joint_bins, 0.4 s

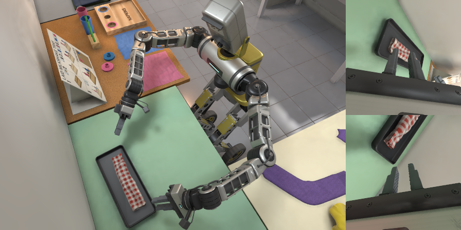R joints 100 18 -97 78 -115 39 -79, 648 34 121, 70 46 -54, 9 69 72, 22. L joints 76 55 -53 59 -75 60 -163, 652 387 120, 70 -48 -54, 8 -69 72, 22. Torso joints 237. Base. Camera 709 603 1022, -28 -48 -83, -85 53 -1

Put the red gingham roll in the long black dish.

128 128 128 130 126 129 130 58 128 129 128 129 128 129 129 52 128 128 128 128
